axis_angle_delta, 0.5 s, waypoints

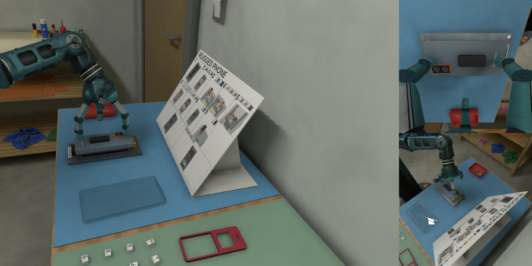R 496 37 63, 0 0 -100, -65 76 0, 125, tips 0 -71 153, 61 35 153, -62 36 153. Base. Camera 192 -693 498, 61 62 -49, 75 -66 9

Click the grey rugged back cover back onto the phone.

position: -2.7 1.0 7.3; gripper: 14.7; thumb: 0.0 -1.3 0.0; index: 1.2 0.7 0.0; middle: -1.1 0.7 0.0
base: 0.0 0.0 0.0
